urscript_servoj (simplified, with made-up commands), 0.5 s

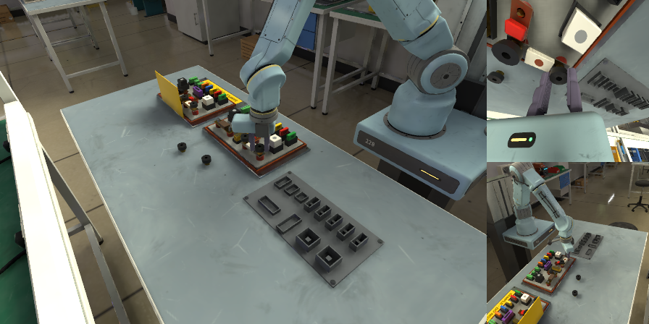R joints 39 38 26 113 -39 41 -50, 497 -160 64, -1 0 -100, -71 71 0, 25. Torso joints 490. Base. Camera 871 319 533, -41 -64 -65, -81 58 -6
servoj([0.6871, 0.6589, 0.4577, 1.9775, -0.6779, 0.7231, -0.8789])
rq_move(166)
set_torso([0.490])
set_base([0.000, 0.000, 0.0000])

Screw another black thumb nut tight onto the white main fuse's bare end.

servoj([0.4654, 0.6383, 0.1736, 1.9315, -0.3665, 0.6968, -0.0070])
rq_move(254)
set_base([0.000, 0.000, -0.0002])
